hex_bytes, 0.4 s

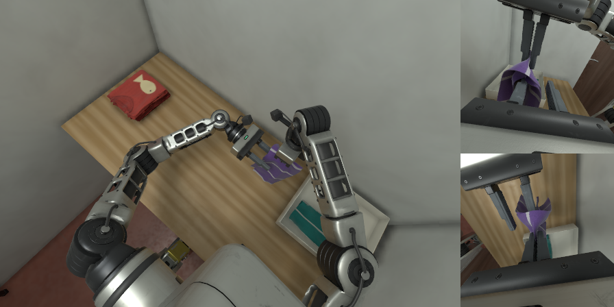R 212 583 205, 5 100 -5, 64 0 77, 3. L 175 616 204, 77 7 -64, -64 0 -77, 37. Base. Camera 1653, 7 94 35, 100 -8 0

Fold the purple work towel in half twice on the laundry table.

800800800800800800F6585F8057CD800800800AA4800800800
